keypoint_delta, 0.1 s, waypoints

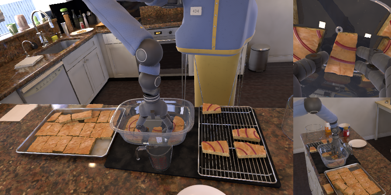R -49 578 585, -4 100 0, 100 4 -5, 50, tips 0 -37 176, 15 36 178, -15 36 178. Base. Camera 615, -9 55 83, 99 15 0

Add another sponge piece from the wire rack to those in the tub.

R518496499464486500475506500t500497500i500503500m500503500 B500500500
